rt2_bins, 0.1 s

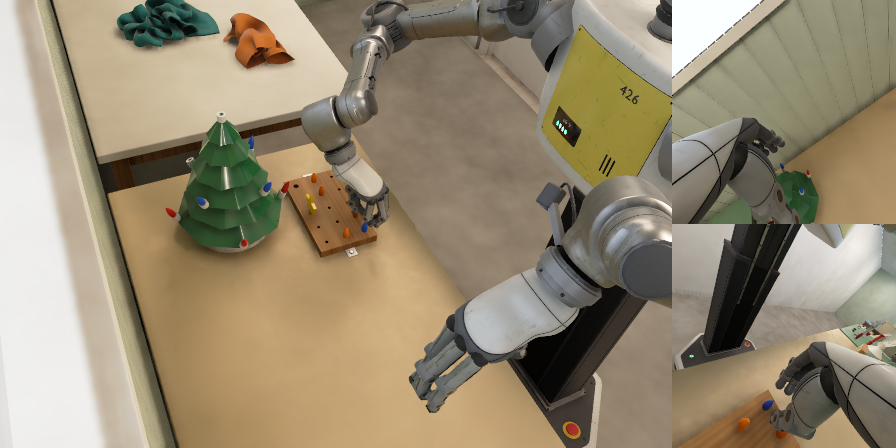R 395 -235 75, 0 0 -100, -48 88 0, 28, tips 15 29 134, 25 73 136, 7 73 135, -11 43 71. L 563 300 442, 0 0 -100, -100 0 0, 104, tips 9 10 133, 25 -112 135, 6 -113 135, -11 -113 131. Base. Camera 875 543 1059, -31 -59 -75, -91 41 6

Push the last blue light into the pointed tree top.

0 128 128 127 128 128 128 185 128 128 128 128 128 128 128 128 128 128 128 128 128 128 128 128 128 128 0 128 128 128 128 128 128 128 128 128 128 128 128 128 128 128
